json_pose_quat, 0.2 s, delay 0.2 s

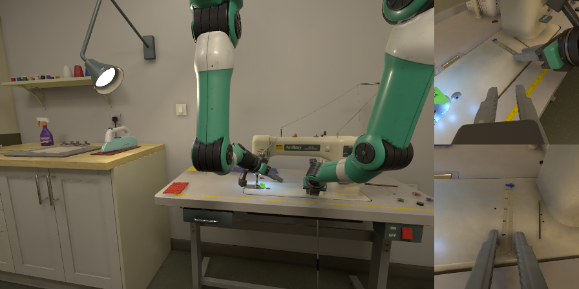R 430 -87 18, 81 -5 -59, -6 -100 0, 23. L 332 61 99, 63 -57 -53, -67 -74 0, 24. Base. Camera -492 37 365, 94 32 -15, 32 -95 -2
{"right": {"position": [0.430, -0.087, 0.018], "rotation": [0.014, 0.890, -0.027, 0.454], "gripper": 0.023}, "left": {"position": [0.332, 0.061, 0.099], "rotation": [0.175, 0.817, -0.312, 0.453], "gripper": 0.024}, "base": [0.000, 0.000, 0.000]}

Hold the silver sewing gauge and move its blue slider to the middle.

{"right": {"position": [0.428, -0.087, 0.015], "rotation": [0.014, 0.892, -0.028, 0.452], "gripper": 0.014}}
